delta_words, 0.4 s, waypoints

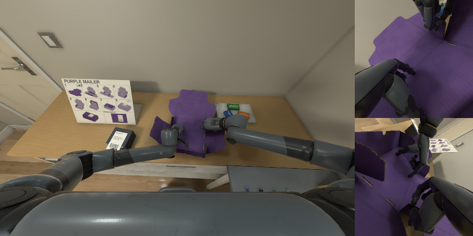R 189 647 379, 5 93 36, -97 -4 25, 0, tips 16 33 108, 24 53 108, 6 45 63, -14 42 57. L 13 695 347, 1 100 1, -32 1 -95, 63, tips 14 9 122, 28 -99 125, 6 -44 74, -13 -41 65. Base. Head 0 55. Camera 711, 0 82 58, 100 0 0

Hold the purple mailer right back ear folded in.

R down 2 away 3 tipaway 0 open 5t501497499i501508500m500499510r500498509 L left 6 down 21 near 1 tipnear 2 ccw 1 tipleft 2 close 15t503495502i500502500m500500500r500500499 B500500500
